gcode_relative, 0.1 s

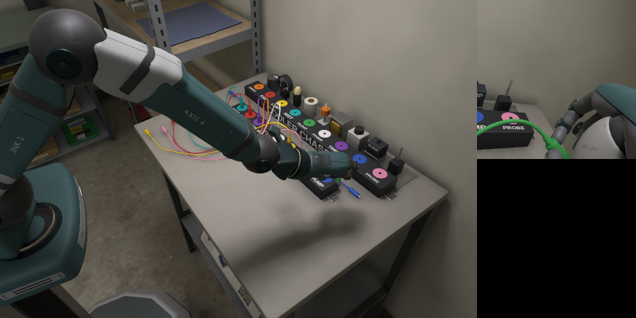R 724 -126 958, 44 14 -88, 80 -51 32, 1, tips 17 35 106, 20 56 108, 6 46 62. Base. Camera 349 -540 1537, 23 69 -69, 92 -38 -8

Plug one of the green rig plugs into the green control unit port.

G91 G1 X1.3 Y7.2 Z0.7 A3.5 B-1.6 C-1.2 S0.5
